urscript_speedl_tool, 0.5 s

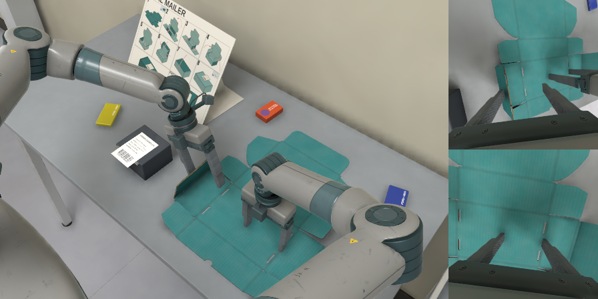R 95 1024 605, 0 100 0, 76 0 -65, 102. L -62 951 741, 26 94 -22, 71 -34 -61, 104. Base. Camera 1038, -1 75 66, 100 1 0

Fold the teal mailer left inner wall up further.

speedl(in_tool([0.030, 0.027, -0.132, 0.08, 0.01, 0.00]), a=5) # right
rq_move(58) # right
speedl(in_tool([0.195, -0.035, 0.030, 0.03, 0.00, 0.00]), a=5) # left
rq_move(122) # left
set_base([0.001, 0.000, -0.001])
